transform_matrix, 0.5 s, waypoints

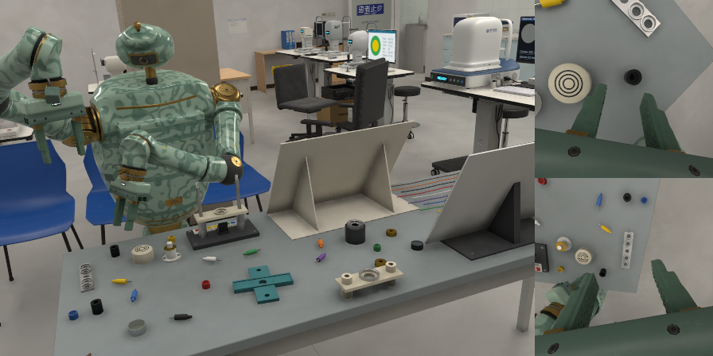R 539 -332 344, 1 1 -100, 18 -98 -1, 60. L 381 -213 86, 10 -37 -92, -92 -38 5, 38. Base. Camera 1577 -426 603, -82 45 -34, 50 86 -7
right matrix: 0.983 0.185 0.008 0.539 0.185 -0.983 0.009 -0.332 0.009 -0.007 -1.000 0.344; gripper: 0.060
left matrix: 0.368 -0.924 0.101 0.381 -0.849 -0.378 -0.370 -0.213 0.380 0.050 -0.924 0.086; gripper: 0.038
base: 0.000 0.000 0.000

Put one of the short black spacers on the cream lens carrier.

right matrix: 0.986 0.168 0.011 0.541 0.168 -0.986 -0.003 -0.338 0.010 0.004 -1.000 0.346
left matrix: 0.279 -0.953 0.119 0.381 -0.861 -0.303 -0.408 -0.244 0.425 0.011 -0.905 0.074
